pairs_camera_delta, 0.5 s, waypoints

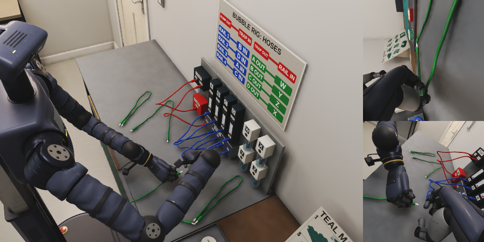R 23 200 1259, -15 73 67, -27 -68 68, 12, tips 18 28 107, 18 66 108, 6 44 74, -10 40 66, -22 39 59. L -28 230 1354, 68 19 71, -48 -62 62, 0, tips 15 -37 124, 16 -57 125, 7 -45 63, -10 -43 56, -22 -42 51. Base. Camera 1157, 0 -71 -71

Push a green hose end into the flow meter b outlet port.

R: position x=+0 y=+0 z=+0 grip=+1 thumb thumb_x=+0 thumb_y=+0 thumb_z=+0 index index_x=+0 index_y=+0 index_z=+0 middle middle_x=+0 middle_y=+0 middle_z=+0 ring ring_x=+0 ring_y=+0 ring_z=-1 little little_x=+0 little_y=+0 little_z=+0 | L: position x=-7 y=-25 z=+24 rotation rx=-1.0 ry=-12.4 rz=-10.5 grip=+1 thumb thumb_x=+4 thumb_y=-27 thumb_z=-12 index index_x=+6 index_y=+28 index_z=-14 middle middle_x=+0 middle_y=+0 middle_z=+0 ring ring_x=+0 ring_y=+0 ring_z=+0 little little_x=+1 little_y=+1 little_z=+1
